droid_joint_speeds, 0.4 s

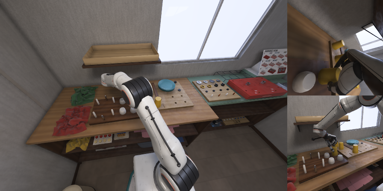R joints -30 42 76 -72 89 53, 680 169 944, -24 -33 -91, 77 -63 3, 34, tips 21 28 176, 21 103 178, 9 64 89, -15 61 79, -31 59 72. Torso joints 521. Base. Head -8 45. Camera 23 146 1590, 70 -10 -70, -14 -99 0

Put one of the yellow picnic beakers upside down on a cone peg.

[0.00, -0.05, -0.03, -0.01, 0.08, -0.09, 0.71, 0.000, -0.026, 0.003, -0.002, 0.027, 0.003, 0.000, 0.000, 0.000, 0.000, 0.000, 0.000, 0.000, 0.000, 0.000, 0.000, 0.000, 0.000, 0.000, 0.00, 0.00]
